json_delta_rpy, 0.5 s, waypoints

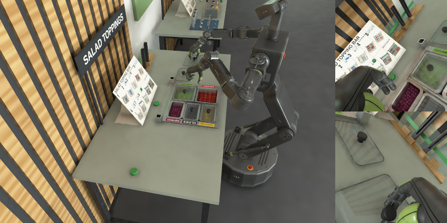R 606 -235 874, 0 1 -100, 73 69 1, 21, tips 15 29 124, 24 65 126, 7 65 126, -10 40 62, -21 40 56. L 369 338 1102, 0 0 -100, -99 15 0, 46, tips 15 -17 124, 24 -78 126, 6 -78 125, -10 -40 66, -22 -39 60. Base. Camera -99 1500 2019, 37 -63 -68, -89 -46 -5

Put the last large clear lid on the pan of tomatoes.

{"right": {"position": {"x": -23.8, "y": 35.7, "z": 33.1}, "rotation": {"roll": 0.0, "pitch": -0.1, "yaw": 0.0}, "grip": 0.06, "thumb": {"thumb_x": 1.9, "thumb_y": 17.8, "thumb_z": -6.0}, "index": {"index_x": -0.9, "index_y": -9.5, "index_z": -3.3}, "middle": {"middle_x": -0.8, "middle_y": -8.2, "middle_z": -3.0}, "ring": {"ring_x": 0.1, "ring_y": -0.1, "ring_z": -4.4}, "little": {"little_x": -0.2, "little_y": 1.1, "little_z": -4.0}}, "left": {"position": {"x": -0.2, "y": -0.1, "z": 0.1}, "thumb": {"thumb_x": -0.1, "thumb_y": -0.1, "thumb_z": 0.0}, "middle": {"middle_x": 0.0, "middle_y": -0.1, "middle_z": -0.1}, "ring": {"ring_x": 0.0, "ring_y": 0.1, "ring_z": 0.0}, "little": {"little_x": 0.8, "little_y": -0.1, "little_z": -0.5}}}
